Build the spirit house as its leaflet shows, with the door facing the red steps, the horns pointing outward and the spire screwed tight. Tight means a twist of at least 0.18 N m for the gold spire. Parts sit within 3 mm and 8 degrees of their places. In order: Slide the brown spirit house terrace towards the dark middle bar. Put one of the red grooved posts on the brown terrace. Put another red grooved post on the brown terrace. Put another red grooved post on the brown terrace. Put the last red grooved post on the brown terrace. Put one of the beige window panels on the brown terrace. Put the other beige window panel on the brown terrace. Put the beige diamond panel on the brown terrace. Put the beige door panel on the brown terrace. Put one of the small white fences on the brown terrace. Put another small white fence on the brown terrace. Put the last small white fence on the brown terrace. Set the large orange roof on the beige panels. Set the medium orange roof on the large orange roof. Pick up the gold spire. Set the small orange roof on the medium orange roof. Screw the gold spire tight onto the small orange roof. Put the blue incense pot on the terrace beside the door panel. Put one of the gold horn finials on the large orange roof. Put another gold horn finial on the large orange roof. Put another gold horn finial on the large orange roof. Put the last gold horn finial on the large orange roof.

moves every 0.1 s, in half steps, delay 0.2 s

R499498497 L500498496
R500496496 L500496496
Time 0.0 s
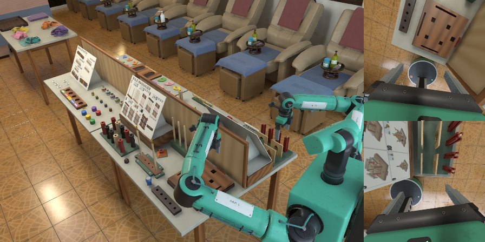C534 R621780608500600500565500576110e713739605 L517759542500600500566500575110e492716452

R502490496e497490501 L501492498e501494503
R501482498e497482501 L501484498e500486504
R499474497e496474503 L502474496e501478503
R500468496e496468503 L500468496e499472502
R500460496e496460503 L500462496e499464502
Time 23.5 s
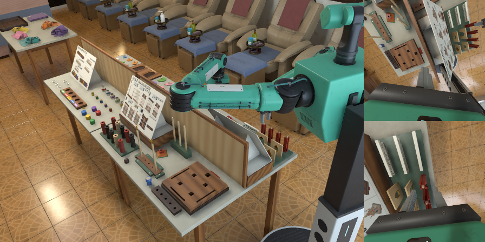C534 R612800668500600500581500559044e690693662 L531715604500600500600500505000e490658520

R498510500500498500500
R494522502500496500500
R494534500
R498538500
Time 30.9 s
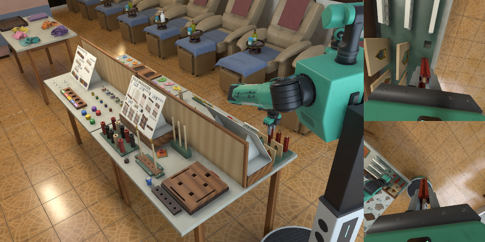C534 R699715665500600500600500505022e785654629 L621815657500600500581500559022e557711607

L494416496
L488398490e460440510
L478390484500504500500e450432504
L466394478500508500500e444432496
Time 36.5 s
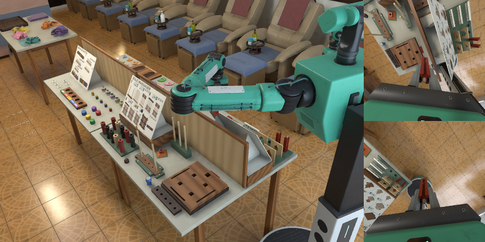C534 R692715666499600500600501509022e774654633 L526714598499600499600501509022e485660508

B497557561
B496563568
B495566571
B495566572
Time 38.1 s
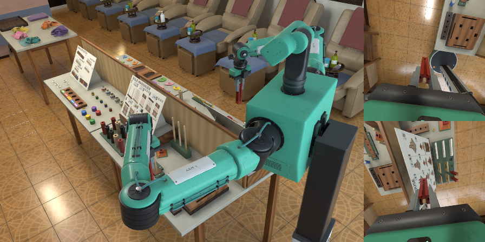C534 R562715626499600500582501557022e654654639 L453714484500600500582500557022e462660390

hold
hold
hold
hold
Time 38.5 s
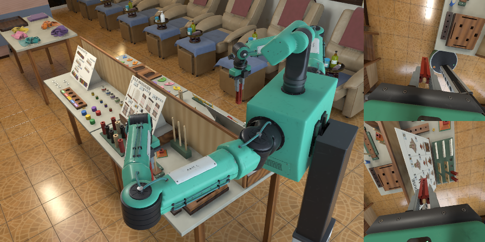C534 R561715624500600500582500557022e654654639 L452715482501600500582499558022e463660389

hold
R482502486
R459506471
R435510456
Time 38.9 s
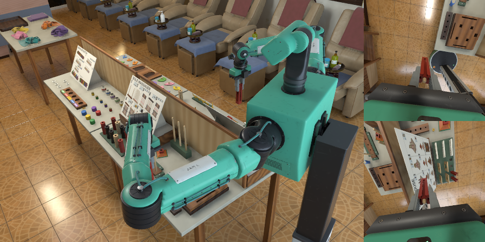C534 R562715625500600500582500557022e652654640 L452715483500600500582500558022e463660390

R418514446
R410518442500498500500e380474516
R410520442e380476509
R415528441e380486502
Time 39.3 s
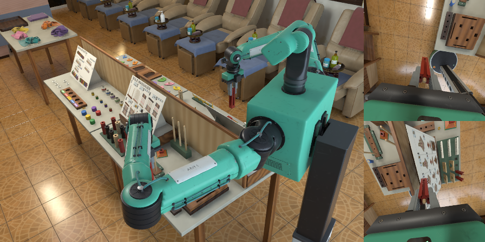C534 R547718615500600500582500557022e631649644 L452715483500600500582500558022e462660390

R419538443e383500496
R426552450e394514494
R432566455500498503500e401528491
R438576459e406534487
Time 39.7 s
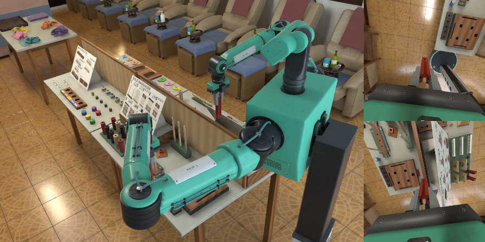C534 R526727602501600500582499558022e607648643 L452715482500600500582500558022e463660389

R440580462e407540482
R441580464e412542478
R443580463
R443580463
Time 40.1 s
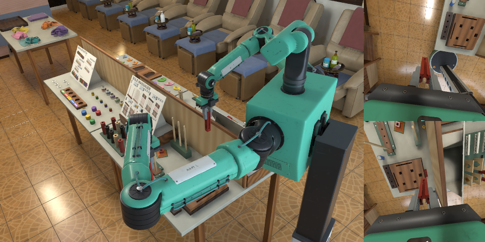C534 R513744593500600500581500558022e587656639 L452715482501600500582500558022e463660389

R443580463
R441580464
R441580464
R442582465501498502500
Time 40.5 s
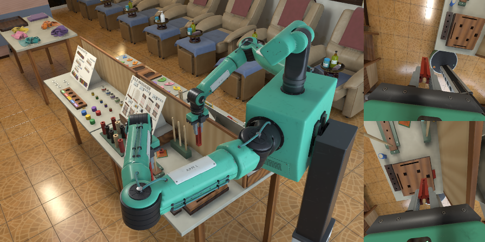C534 R501759586500600500581500558022e570667632 L452715482501600500582500558022e463660389

R444580464
R444580464e435558441
R442580465
R446582467
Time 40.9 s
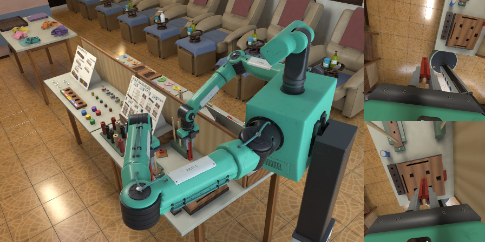C534 R488777578500600500581500559022e556679621 L452715482501600500582500558022e463660389

R454582472
R474568485
R489548495
R500524503
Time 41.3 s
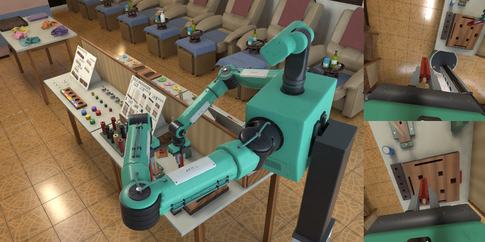C534 R477794570500600500581500559022e547692609 L452715482501600500582500558022e463660389

hold
R502498503500500500500
hold
hold
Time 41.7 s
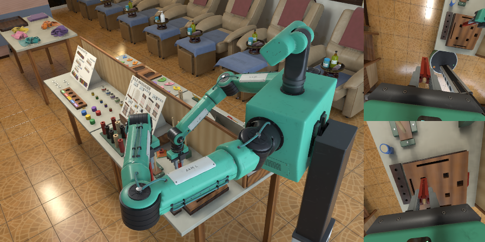C534 R476799570500600500581500559022e547695607 L452715482500600500582500558022e463660389

hold
hold
R505498504
hold
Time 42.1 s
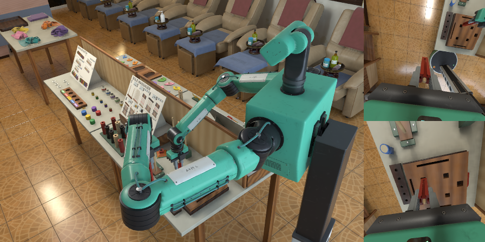C534 R476799570500600500581500559022e547695607 L452715482501600500582499558022e463660389

R505498504
hold
hold
hold
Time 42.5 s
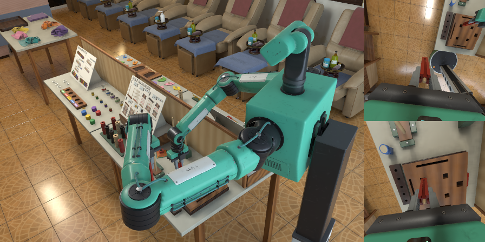C534 R476799571500600500581500559022e547695608 L452715482501600500582500558022e463660389

R500506490498498501500
R498514484497496500500
R501520487
R502520496
R503520498
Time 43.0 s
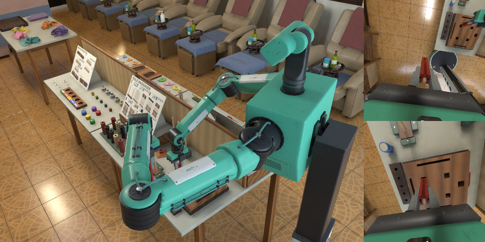C534 R476801569500600499580500561022e546697606 L452715482501600500582500558022e463660389

R503518500
R503520500
R503522500
R504522499
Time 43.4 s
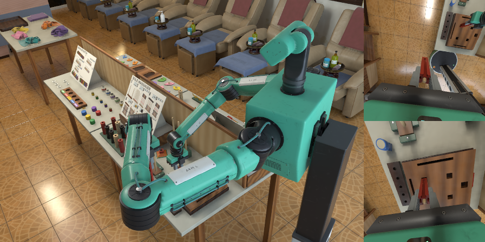C534 R476806569500600499580500561022e546700604 L452715482501600500582500558022e463660389

R504518499
hold
R503502500
hold
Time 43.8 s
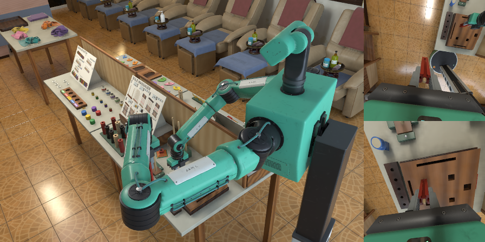C534 R476810569500600499580500561022e546703602 L452715482501600500582500558022e463660389

hold
R503498500
hold
hold
hold
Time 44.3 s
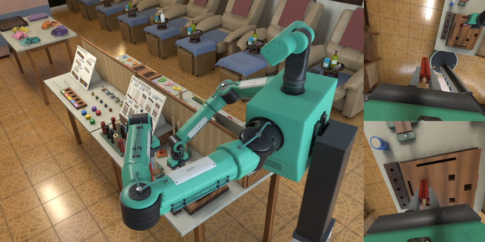C534 R476810569500600499580500561022e546703602 L452715482501600500582500558022e463660390

R503498500500500500516 L513510518
R503494500 L522524541
R503478500 L530538565
R503454500 L536548580
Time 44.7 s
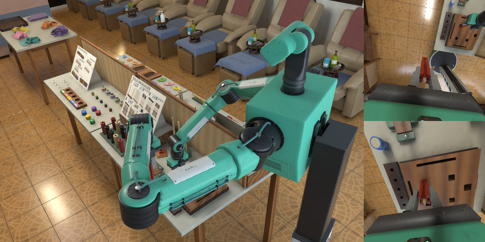C534 R476810568501600499580500561038e546703602 L454719488500600500582500558022e460660393

R506424501 L542552588e454500596
R511404505 L542552588501498502500e457502601
R525400514 L542552588e463510604
R543406525 L544554587e468518605
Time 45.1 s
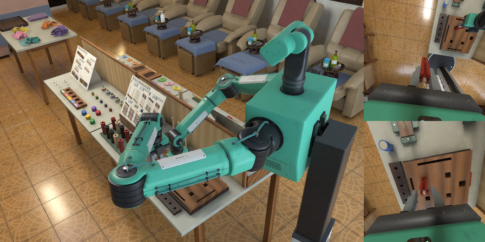C534 R476796569500600499580500561038e547693608 L461729504500600499581500558022e450660413

R563420538500500500500 L542554588e475522611
R572430547 L541552589e481522609
R578436549500502500500 L542554588
R578438549 L541556586500498500500
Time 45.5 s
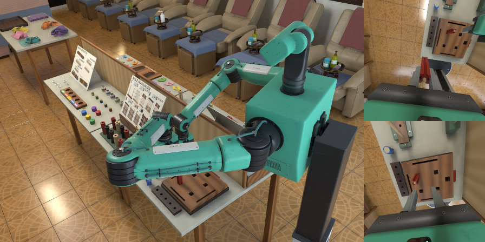C534 R487778576500600499580501561038e557679622 L469741523500600500581500558022e445663436

R578438549 L541554586
R578438549 L540552588e509538607
R578436549499502498500 L540554588e515536605
R578436549 L541554586e521538599
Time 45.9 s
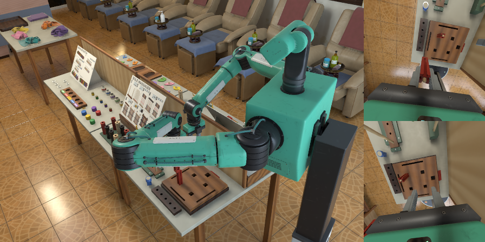C534 R503765587499600499580501560038e573669634 L478753542501600499581500559022e445671459

R578438549 L540556585501498502500e528540599
R577438548502502499500 L537558584
R577438548 L536564580
R576438546e595464517 L533570575
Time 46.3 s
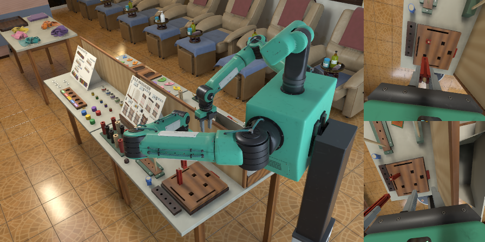C534 R519752597499600499581501559038e593660642 L486766560500600499580500560022e451680480

R576438546 L530576567
R576436546 L526582563
R576436546 L523586555e554558560
R576436546500502497500 L520586547e555554554
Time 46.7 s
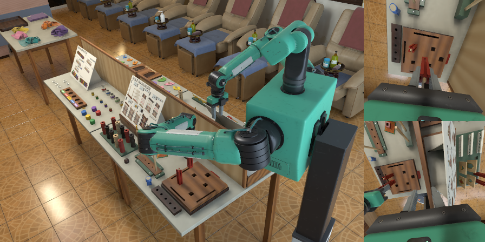C534 R535739608499600500581501559038e616654645 L493782576500600499580500560022e460692496

R575438544 L511570529
R575438544500502500500 L505550511
R574436543 L499524498
R570440541e588504478 L498506497
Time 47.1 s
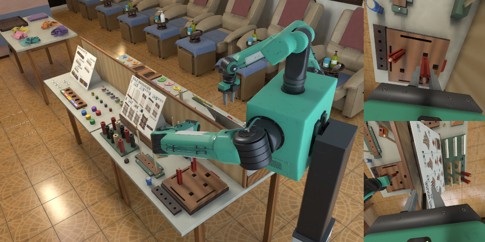C534 R553724620499600499582501558038e640653643 L496798584500600499580500560022e469701504

R555454531
R537468523500502497500
R518484511
R505494504
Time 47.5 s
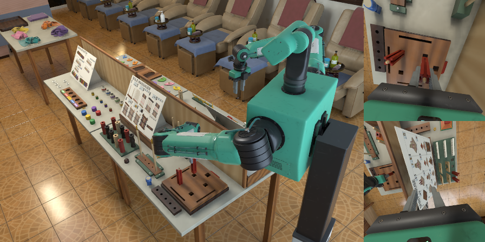C534 R563716625499600499582501557038e655654639 L496798584500600500580500560022e470702504

hold
hold
hold
hold
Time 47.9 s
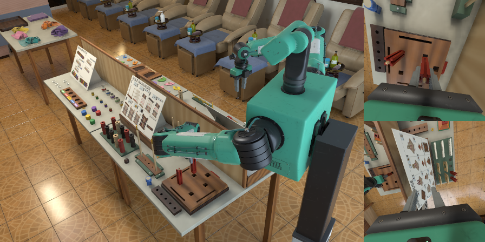C534 R563716626500600499582500557038e656655639 L496798584500600499580500560022e470702504

R501498494
R500498493 L499498496
hold
hold
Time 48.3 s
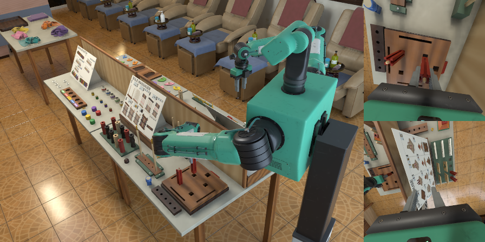C534 R564716626500600499582500557038e656655639 L496798584500600499580500560022e470702504

hold
hold
L500508503499500498500
L499516508496500495500
L499512506
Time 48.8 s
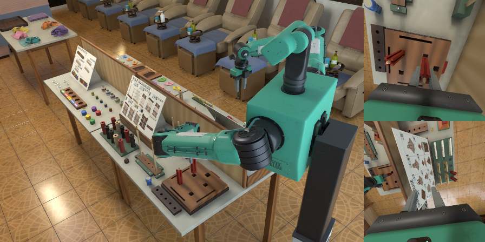C534 R563716626500600499582500557038e656655639 L496798584500600499580500560022e470703504

hold
hold
L500498497
hold
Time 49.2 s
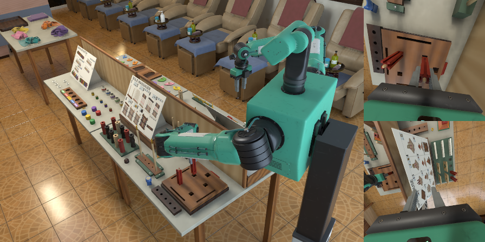C534 R563716626500600499582500557038e656655639 L495801585502600498580500560022e472704505

L500500497
L500506497499500498500
L500514497
L500518497
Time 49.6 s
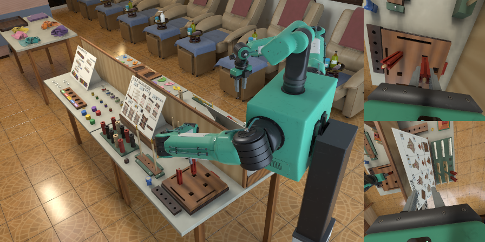C534 R563716626500600499582500557038e656655639 L495802585503600497580499560022e472705505

L500516497
L500516497
L500516497
L502518496
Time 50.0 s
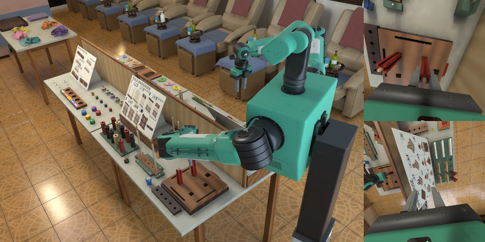C534 R563716626500600499582500557038e656655639 L495806586503600497580499560022e474708506

L502516496
L502508496
hold
hold
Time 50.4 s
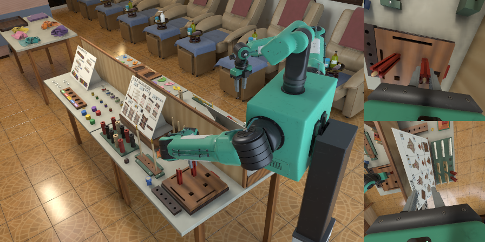C534 R563716626500600499582500557038e656655639 L495809585503600497580499560022e476710506

L502498496499500498516
hold
hold
hold
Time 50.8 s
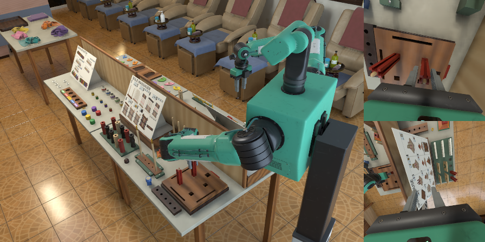C534 R563716626500600499582500557038e656655639 L496809585503600497580499560038e476710506

L499484498e499488506
L499462498e490474503
L498434497e476460498
L498410491e466450490
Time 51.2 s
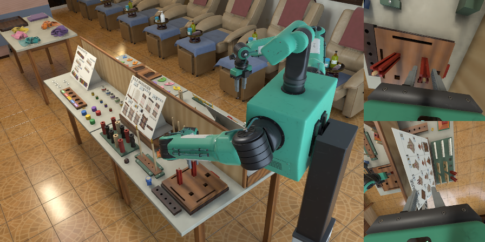C534 R563716626500600499582500557038e656654639 L495806586503600497580499560038e474707506

L491400477e455442476
R499496496 L481404454e448442459
L473418433500500500500
L468428419
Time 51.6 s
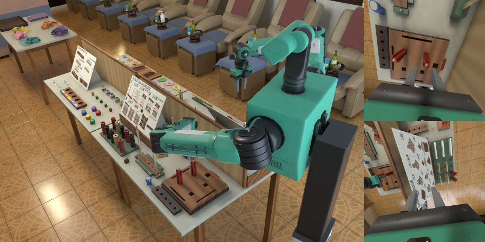C534 R563716626500600499582500557038e656654639 L493787581503600497580499560038e464695500

L466436413500500500500
L463436413e452456418
L463438413e457452415
L465438412500502500500e463452413
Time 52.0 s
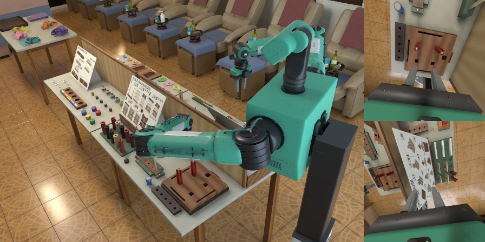C534 R563716626500600499582500557038e656654639 L486772564502600498580499560038e453685483

L465438412e469454411
L464438410
L462438411
L463438413
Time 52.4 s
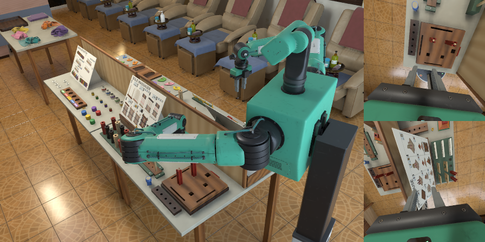C534 R563716626500600499582500557038e656654639 L479759546502600498581499559038e446675464

L465438412500500500500
L465438412e498462400
Re494496502 L465438412498502501500e505462402
L463438413e511466400
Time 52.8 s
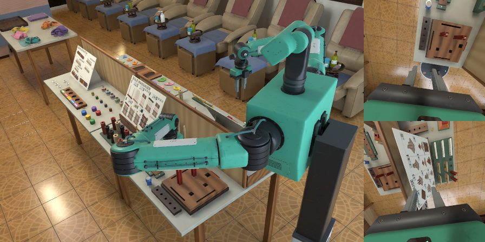C534 R563715626500600499582500557038e656654639 L470744526502600499581499559038e444667441

L463438413500500500500e519474397
L464436414500500500500e524478401
L464438414e529480404
L463438413500502500500
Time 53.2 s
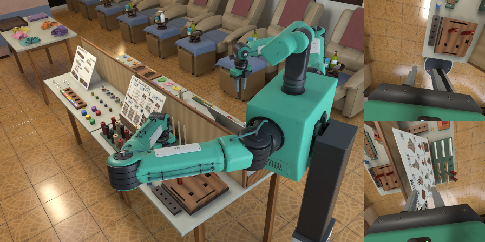C534 R563715626500600499582500557038e656654639 L463733510501600499581499558038e448661419

L464440414
L466438416
L471448427498500501500
L480462445
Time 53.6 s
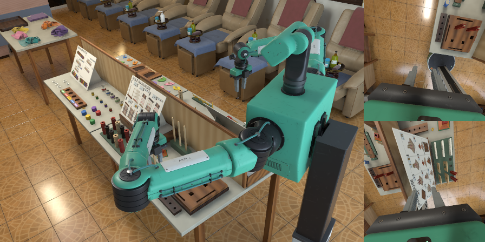C534 R563715626500600499582500557038e656655639 L454719490501600500582499557038e457659399

L486476468
hold
hold
hold
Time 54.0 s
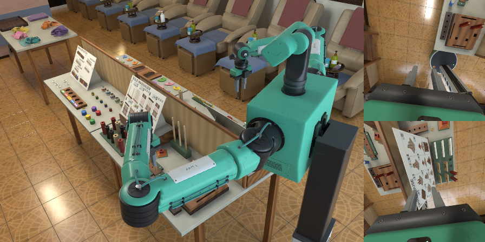C534 R563715626500600500582500557038e655655639 L452715484501600499582500557038e461660392

L503498498501500502500
hold
hold
B500499497
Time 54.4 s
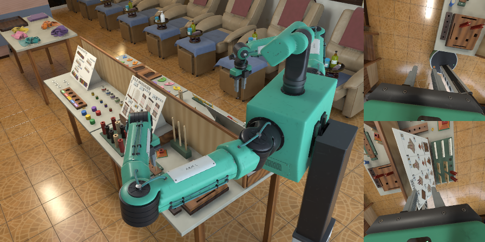C534 R563715626500600499582500557038e655655639 L452715484500600500582500557038e461660391

B500495488
B501489476
B501483463
B501477452
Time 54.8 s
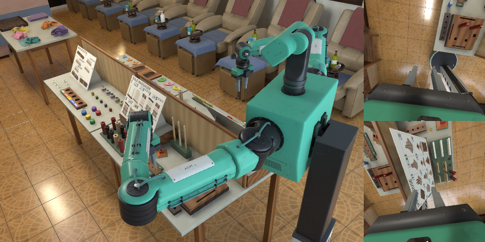C534 R568715627500600500584500554038e662655638 L452715490501600500584500554038e459660398

B501473442
B502469434
B501467427
B501465423
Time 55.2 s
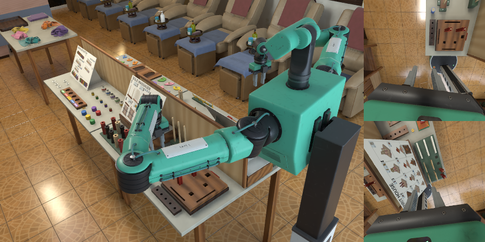C534 R600716640500600499592500539038e693655634 L463715524500600500592500540038e453660431

B501465422
B501465423
B500466426
B501469431
